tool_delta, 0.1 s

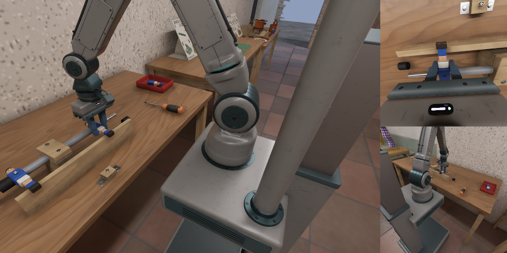R -291 418 539, -2 100 1, -47 0 -88, 29. Base. Camera 490, 2 59 81, 100 -3 0

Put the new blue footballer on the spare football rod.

R501505498499499500491 B500500500
